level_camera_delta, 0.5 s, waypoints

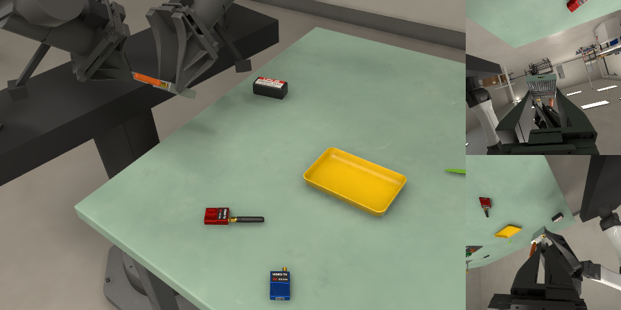R -200 340 594, 62 66 43, -25 -36 90, 8. L -135 382 623, -60 36 -71, 69 -20 -69, 45. Camera 566, -6 66 75, 100 9 0

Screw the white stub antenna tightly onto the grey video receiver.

R502496503578584556492 L501499499500500500490
